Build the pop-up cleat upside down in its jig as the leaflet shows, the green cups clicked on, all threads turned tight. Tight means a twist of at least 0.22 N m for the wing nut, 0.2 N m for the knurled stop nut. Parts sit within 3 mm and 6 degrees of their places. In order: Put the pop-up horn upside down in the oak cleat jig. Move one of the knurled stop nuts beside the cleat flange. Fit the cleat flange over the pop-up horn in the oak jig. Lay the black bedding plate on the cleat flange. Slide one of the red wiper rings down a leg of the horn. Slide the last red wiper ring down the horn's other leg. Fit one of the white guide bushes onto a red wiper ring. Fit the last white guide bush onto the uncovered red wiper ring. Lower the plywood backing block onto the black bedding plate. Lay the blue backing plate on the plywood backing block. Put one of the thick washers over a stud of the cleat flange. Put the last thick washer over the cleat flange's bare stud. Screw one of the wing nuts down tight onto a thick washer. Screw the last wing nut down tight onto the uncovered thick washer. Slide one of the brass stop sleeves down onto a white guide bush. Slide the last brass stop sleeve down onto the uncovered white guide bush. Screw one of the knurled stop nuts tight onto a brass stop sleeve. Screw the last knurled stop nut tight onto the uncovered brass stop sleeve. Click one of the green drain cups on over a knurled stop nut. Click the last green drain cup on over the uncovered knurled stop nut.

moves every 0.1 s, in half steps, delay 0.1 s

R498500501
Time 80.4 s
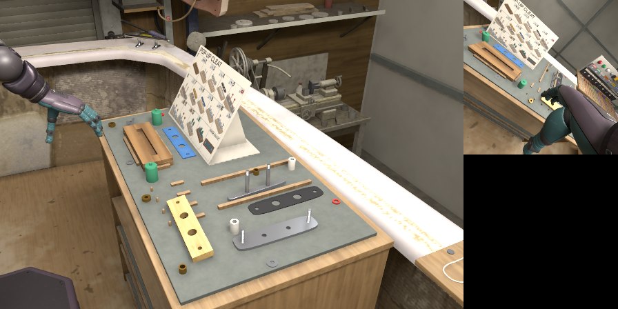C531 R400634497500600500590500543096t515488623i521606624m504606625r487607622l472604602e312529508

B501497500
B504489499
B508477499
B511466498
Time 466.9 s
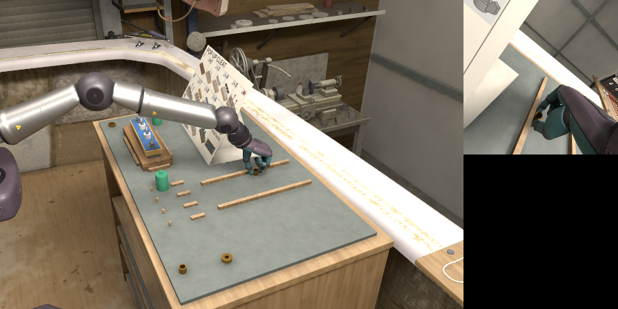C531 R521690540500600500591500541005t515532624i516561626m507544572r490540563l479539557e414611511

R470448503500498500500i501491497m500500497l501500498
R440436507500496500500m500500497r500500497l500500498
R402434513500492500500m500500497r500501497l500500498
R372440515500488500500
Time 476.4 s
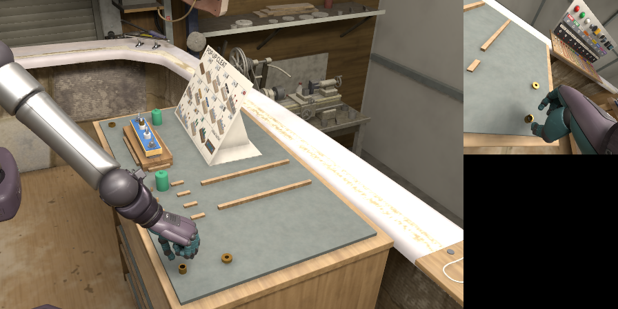C531 R472680436500600500600500508016t515525624i515569625m506543574r490540566l478539559e381571455

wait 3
R495496504
hold
hold
R497498502
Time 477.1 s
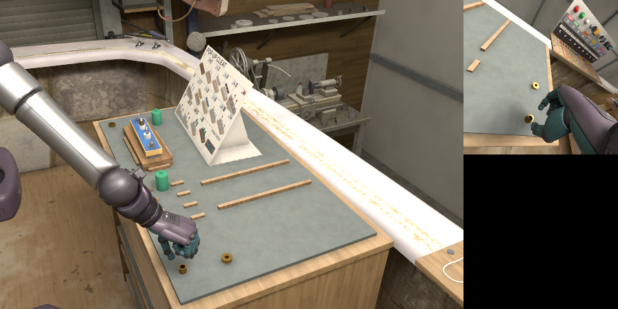C531 R472680437500600500600500508016t515525624i515569625m506543574r490540566l478539559e381571455

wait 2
R498516501
R497532500
R497546500
R497548500
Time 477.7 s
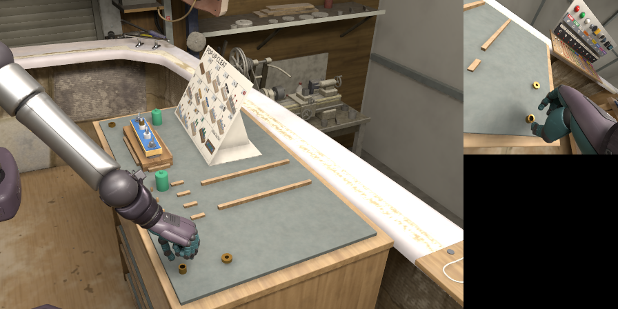C531 R472682437500600500600500508016t515525624i515569625m506543574r490540566l478539559e382572454

R497542500
R498532501500500500500
hold
R498508501
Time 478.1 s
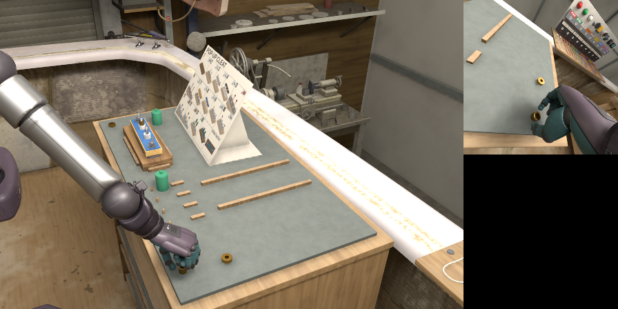C531 R472689437500600500600500508016t515525624i515569625m506543574r490540566l478539559e384576450

hold
hold
hold
Rt500504500i500497500
hold
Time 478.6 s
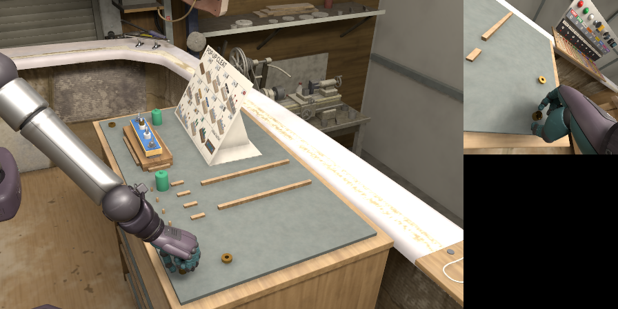C531 R472690437500600500600500508016t515525624i515569625m506543574r490540566l478539559e384577450

Rt500504500i500497500
Rt500504500i500496500
hold
Rt500503500i500496500
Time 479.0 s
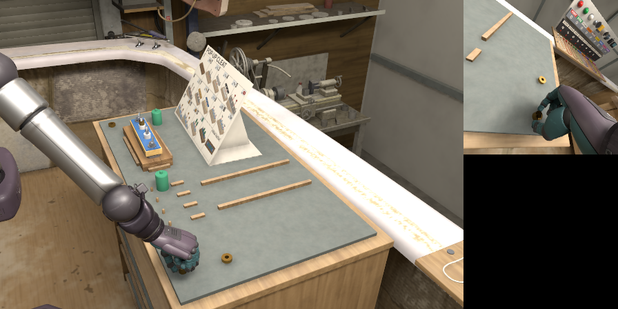C531 R472690437500600500600500508010t515529624i516566625m506543574r490540566l478539559e384577450

Rt500504500i500496500
Rt499500500i499500500
Rt500504499i500496499m500500499r500500499
Rt501508497i501492497m500500497r500500497l501500497
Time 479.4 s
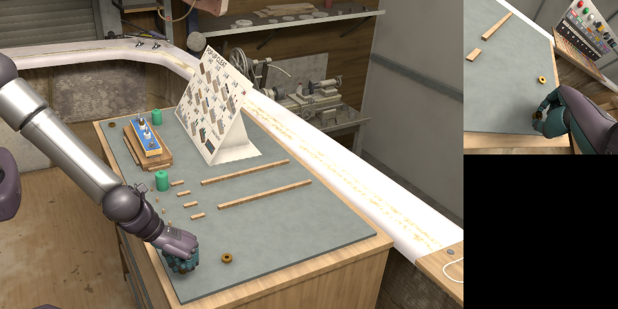C531 R472690437500600500600500508006t515532625i515563626m506543574r490540566l478539559e384577450

R496496501
R497484502t501509498i501492498m500500497r500500497
R493470510500498500500m500500497r500500497l501500498e492482523
R485462544500488500500m500500497l501501498e484470529
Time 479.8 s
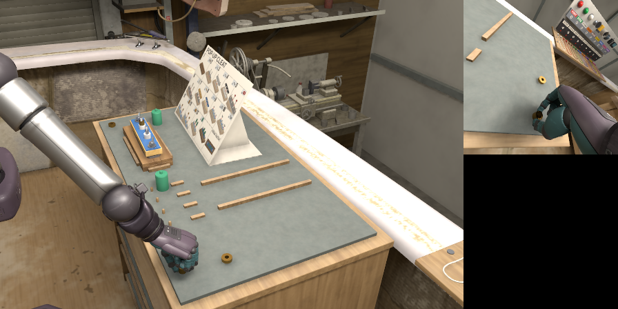C531 R471690437500600500600500508005t515533624i515562625m506544571r490540563l479540556e384576450

R472460583500476500500t501508498m500500497r500500497l500500498e474464532
R462462620500464500500m500500497l500500498
R455462641500458500500m500500497r500501497l500500498
R450462651500454500500
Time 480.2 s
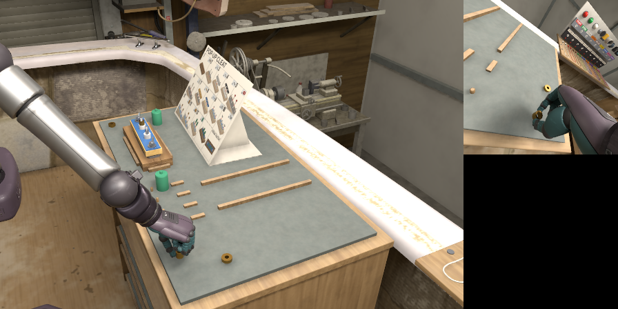C531 R469684446500600500598500517005t515533624i515562625m507544567r490540560l479540554e381571455

R450462654500454500500m500500497r500501498l500501498
R448462655500454500500
R450462654500454500500
R450462654501452502500m500501499r499501499l500501499
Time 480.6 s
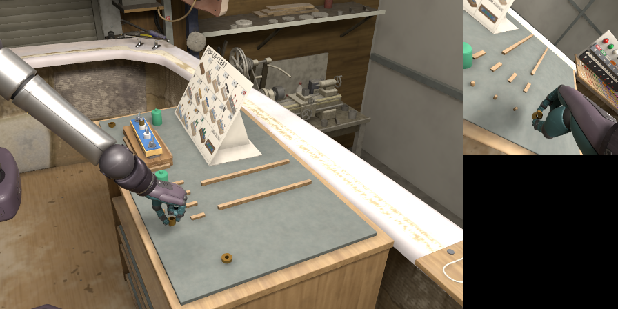C531 R463679467500600500592500538005t515533624i515562625m507544564r490541557l479541552e375565460

R451462656501452502500
R451462656501454502500
R450462654500454500500r500502499
R450462654502454499500
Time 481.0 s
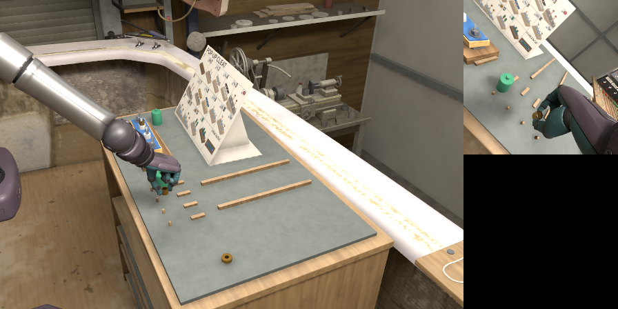C531 R455673495500600499578501563005t515533624i515562625m507545563r490542556l478542551e371561467

R449462652502454499500
R450462654501454502500
R450462654501454502500e500492550
R450462654501454502500
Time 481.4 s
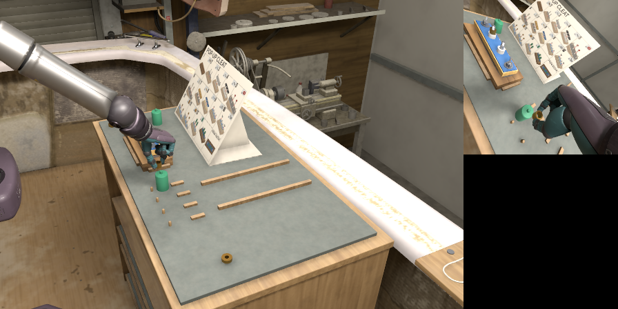C531 R448667519500600500560500580005t515533624i515562625m507545563r490543556l478542551e370559474

R450462654500454500500
R451460653502454499500
R451460653502454499500
R452462650503454500500
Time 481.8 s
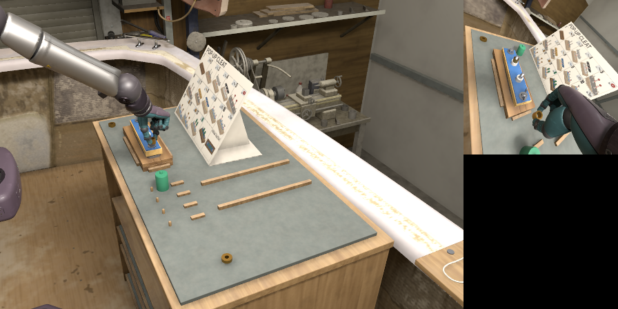C531 R440661544500600499538501593005t515533624i515562625m507545563r490543556l478542551e371558482

R453468642500456500500
R463488612500466500500
R473506577500476500500
R483514540
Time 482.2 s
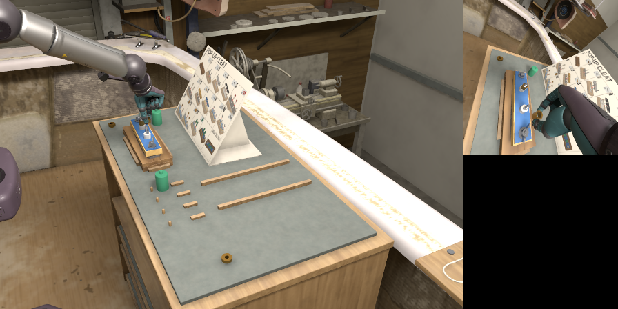C531 R434656567500600499515501599005t515533624i515562625m507545563r490543556l478542551e375560489

R492510516
hold
hold
hold
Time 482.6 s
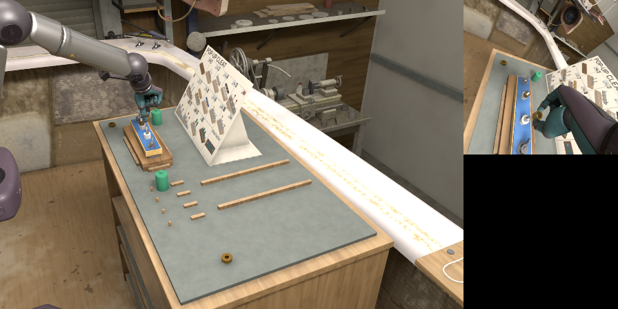C531 R432658572500600499509501600005t515533624i515562625m507545563r490543556l478542551e378562491

hold
hold
hold
R499500496
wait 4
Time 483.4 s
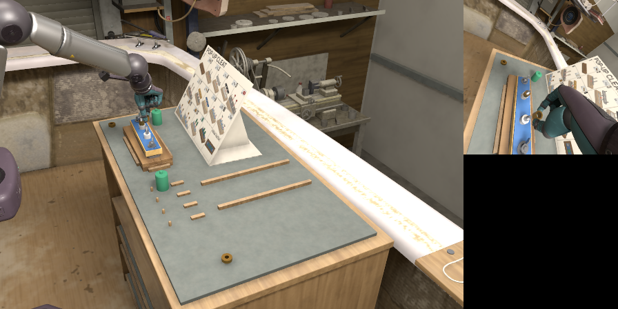C531 R432658572500600500510500600005t515533624i515562625m507545563r490543556l478542551e378562491

R496508498503500500500
R493518498504500502500
R493526498
R495528496
R498526497
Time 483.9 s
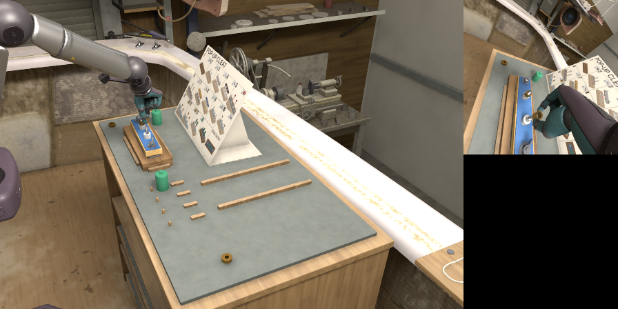C531 R432660572499600501509499600005t515533624i515562625m507545563r490543556l478542551e380563490

R499524498
R499522498
R499522498
R499522498
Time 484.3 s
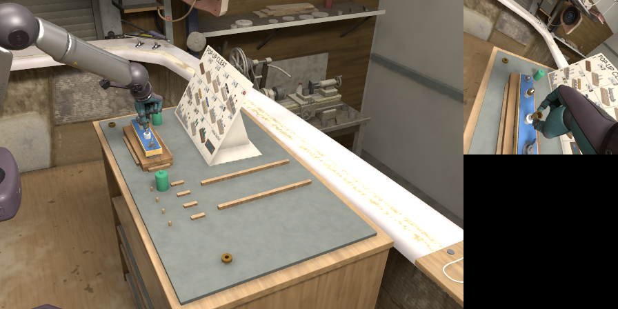C531 R431664572499600501510499600005t515533624i515562625m507545563r490543556l478542551e382565490

R499522498
R499522498
R498520497
R498514497
